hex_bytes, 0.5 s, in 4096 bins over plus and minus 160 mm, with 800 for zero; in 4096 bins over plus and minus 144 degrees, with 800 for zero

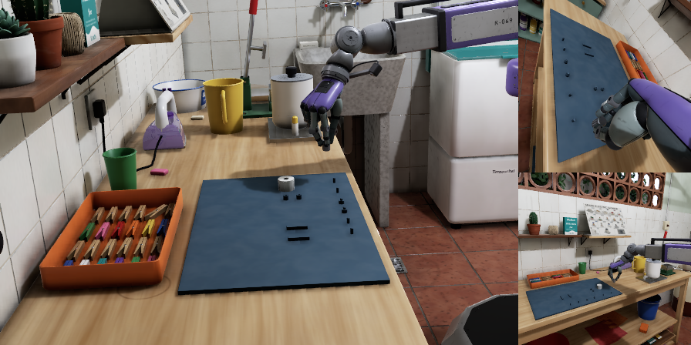R 130 410 1429, 0 100 -1, -65 0 -76, 10, tips 15 34 122, 23 59 122, 6 60 122, -8 28 65, -17 31 57. Base. Camera 513, -2 32 95, 100 6 0

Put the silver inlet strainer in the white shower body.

3C04186217FA80088CFFF800800800800800800800800800800800800800800800800800800
